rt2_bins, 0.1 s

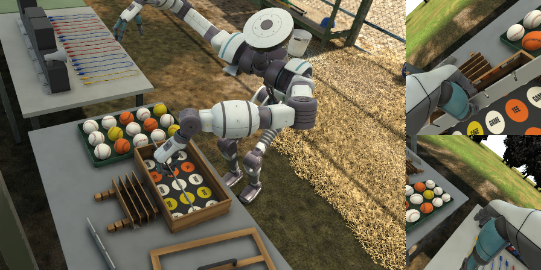R 533 -594 342, 1 0 -100, 99 -15 0, 119, tips 21 -14 152, 30 130 154, 6 130 155. L 919 100 130, -20 12 -97, -91 35 23, 0, tips 21 -47 152, 34 -66 154, 9 -67 154. Base. Camera 1653 760 1170, -62 -44 -65, -65 75 11

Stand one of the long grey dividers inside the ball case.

0 128 128 128 128 128 128 0 128 128 128 128 128 128 128 128 128 127 127 127 128 128 128 255 128 128 128 128 128 128 128 128 128 128 128 128
